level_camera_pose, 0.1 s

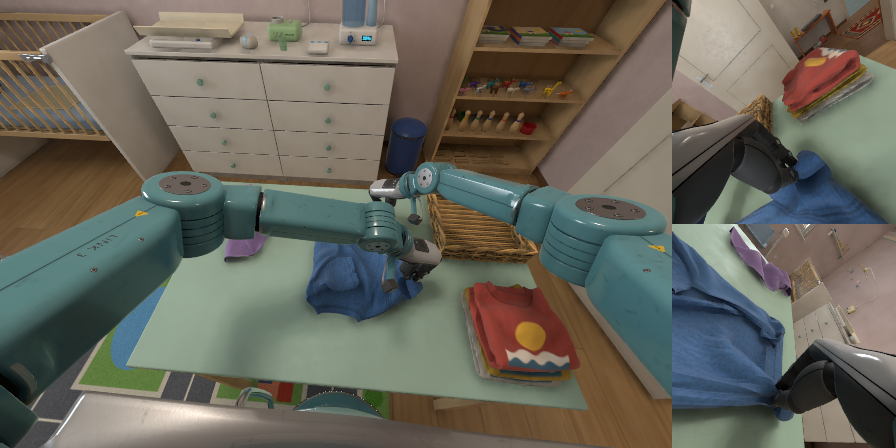R 130 558 495, 7 98 21, -85 -5 53, 0, tips 12 36 125, 18 47 124, 4 47 126. L 179 534 269, 3 100 1, -97 3 -22, 0, tips 14 -34 124, 22 -47 125, 4 -46 125. Base. Camera 1379, 0 79 61, 100 0 0
R532640374507598521415495553000t500500500i500500500m500500500 L545633317503600501403503478000t500500500i500500500m500500500 B500500500

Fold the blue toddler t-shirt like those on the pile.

R532639374t505523492i502488494m501494497 L544632317504600501403504478000t503482494i497513494m501506497
